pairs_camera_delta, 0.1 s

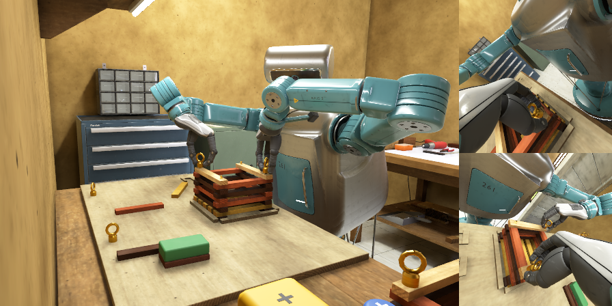R -82 22 975, -1 98 17, 93 7 -37, 23, tips 15 28 124, 21 66 126, 4 67 126. L 105 39 911, -2 99 17, 23 17 -96, 24, tips 15 -28 124, 21 -67 125, 4 -66 125. Base. Camera 338, 1 -98 -18

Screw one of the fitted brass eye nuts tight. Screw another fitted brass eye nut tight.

R: position x=+1 y=+0 z=-1 rotation rx=+0.5 ry=-7.0 rz=-0.6 grip=-9 thumb thumb_x=+0 thumb_y=+2 thumb_z=-1 index index_x=+0 index_y=-4 index_z=-1 middle middle_x=+0 middle_y=-2 middle_z=-1 | L: position x=+1 y=-1 z=+2 rotation rx=+0.6 ry=-6.9 rz=-1.1 grip=-7 thumb thumb_x=+0 thumb_y=-2 thumb_z=+0 index index_x=+0 index_y=+4 index_z=+0 middle middle_x=+0 middle_y=+1 middle_z=+0 | base forward=+0 left=+0 turn_left=+0.0
